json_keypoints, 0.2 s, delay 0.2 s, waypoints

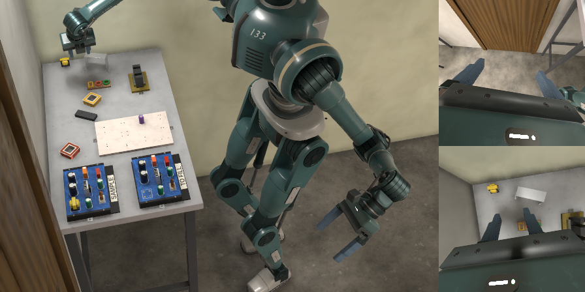R 487 -535 949, -6 -45 -89, -99 13 0, 47. L 173 558 1017, 75 -3 -66, -24 -94 -24, 110. Base. Camera 816 1221 2300, -31 -61 -73, -90 44 0
{"right": {"points": [494.0, -480.9, 1056.0, 520.3, -539.4, 949.2, 453.5, -530.4, 949.1]}, "left": {"points": [82.8, 561.3, 1095.6, 157.8, 497.0, 1001.5, 188.6, 619.6, 1032.0]}, "base": [0.0, 0.0, 0.000]}

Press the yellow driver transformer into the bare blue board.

{"right": {"points": [494.3, -481.2, 1056.0, 520.6, -539.8, 949.2, 453.8, -530.8, 949.1]}, "left": {"points": [83.4, 561.6, 1095.4, 158.3, 497.3, 1001.2, 189.1, 619.8, 1031.7]}, "base": [33.3, -34.6, 0.052]}
